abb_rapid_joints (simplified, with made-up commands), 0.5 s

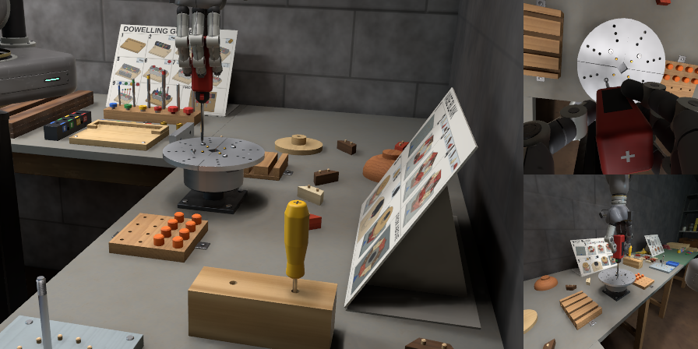R joints -75 11 -33 118 -16 59 86, 396 296 282, 10 -5 -99, 52 -85 9, 37, tips 0 -26 174, 30 20 176, 0 34 179, -30 22 177. Torso joints 785. Camera 1241 -630 478, -57 76 -33, 80 61 3
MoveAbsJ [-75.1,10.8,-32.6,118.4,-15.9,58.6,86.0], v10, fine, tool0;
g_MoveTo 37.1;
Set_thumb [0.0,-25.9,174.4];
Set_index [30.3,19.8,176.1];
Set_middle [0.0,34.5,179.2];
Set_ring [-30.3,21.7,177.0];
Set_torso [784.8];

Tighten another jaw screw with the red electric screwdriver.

MoveAbsJ [-75.3,10.6,-33.2,116.9,-16.5,61.6,90.2], v20, fine, tool0;
g_MoveTo 22.3;
Set_thumb [0.0,-16.4,172.0];
Set_index [30.3,20.8,176.2];
Set_middle [0.0,19.0,176.3];
Set_ring [-30.3,20.2,176.1];
